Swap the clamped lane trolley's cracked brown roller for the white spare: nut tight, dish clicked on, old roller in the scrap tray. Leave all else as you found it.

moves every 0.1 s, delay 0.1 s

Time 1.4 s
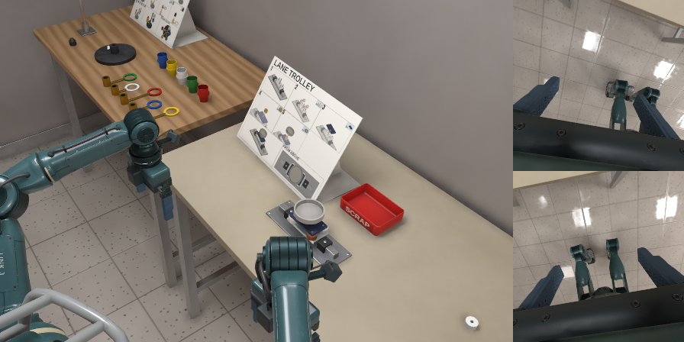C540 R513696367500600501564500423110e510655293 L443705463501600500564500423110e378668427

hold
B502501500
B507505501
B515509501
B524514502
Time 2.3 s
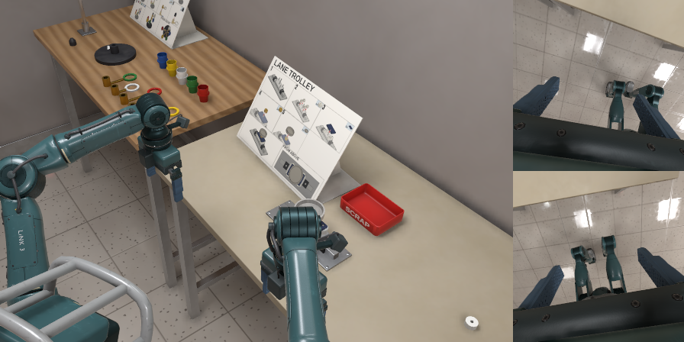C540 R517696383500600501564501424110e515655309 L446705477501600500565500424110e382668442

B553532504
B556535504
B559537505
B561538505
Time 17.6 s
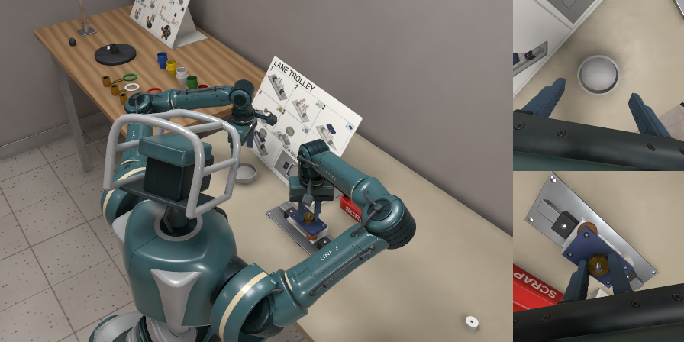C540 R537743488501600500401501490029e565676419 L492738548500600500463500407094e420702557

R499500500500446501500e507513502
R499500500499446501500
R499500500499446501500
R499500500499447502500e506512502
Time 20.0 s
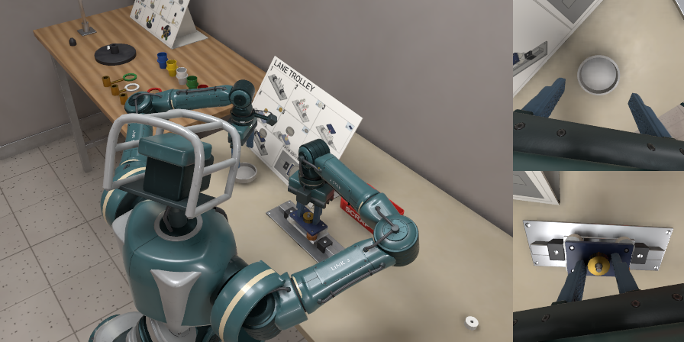C540 R537744488500600500572500430039e572692422 L492738548500600500463500407094e420702557

R500500500500558500500
R500500500500558500500
R500500500500558499500e495486497
R500500500500557499500
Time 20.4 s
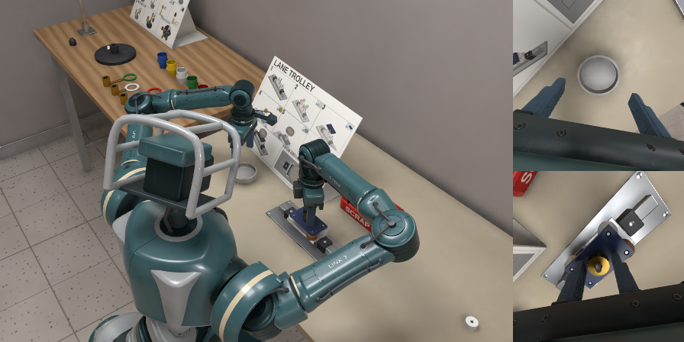C540 R537744488500600500495500400039e571688421 L492738548500600500463500407094e420703557

R500500500501558499500
R500500500501558500500e494486497
R500500500500558500500
R500499500500557500500
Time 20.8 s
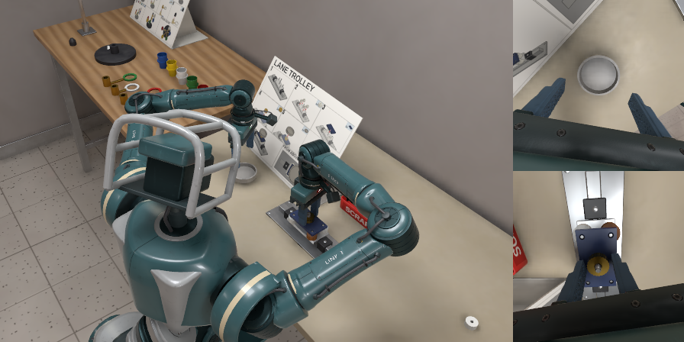C540 R537744488500600500423500437039e568682420 L492738548500600500463500407094e420702557

R501500500500557499500
R500500500500558499500e490484498
R500500500500558499500
R500500500500558499500
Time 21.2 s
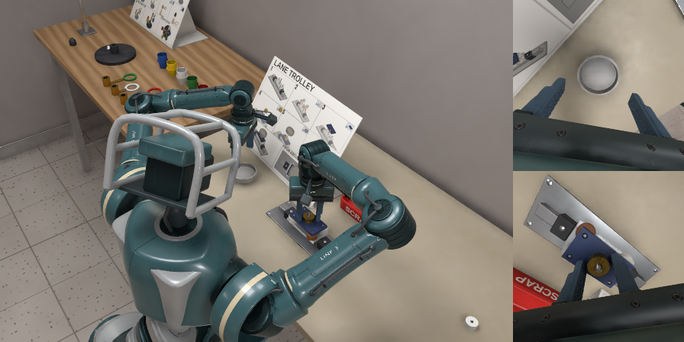C540 R537744488500600500401500514039e565676419 L492738548500600500463500407094e420702557

R500500500500558500500e488484499
R500500500500558500500
R500499500500557499500
R500500500500558499500
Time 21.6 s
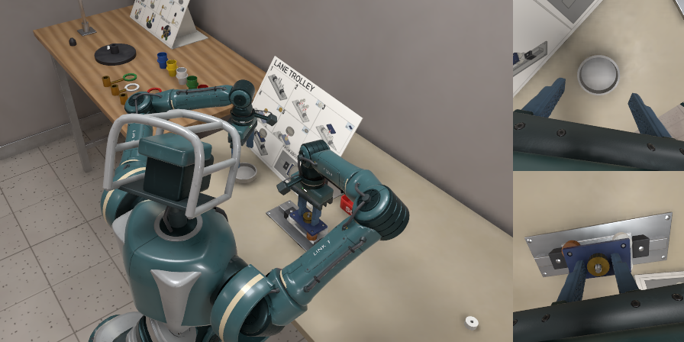C540 R537744488500600500436500577039e560669419 L492738548500600500463500407094e420702557

R500500500500558499500e482482500
R501500500500554500500
R500500500500534500500
R500500500500513500500
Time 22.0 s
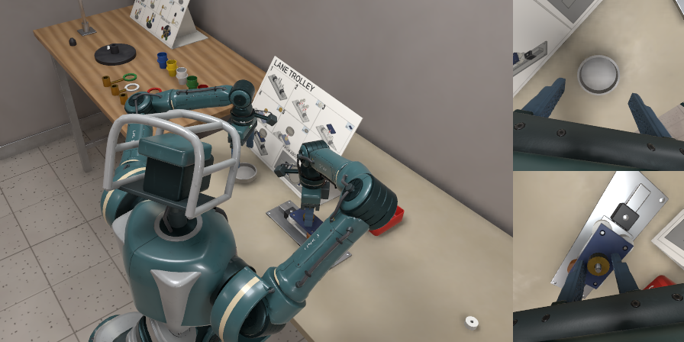C540 R537744488500600500520500598039e553663419 L492738548500600500463500407094e420703557

hold
R500500500500500500480
hold
hold
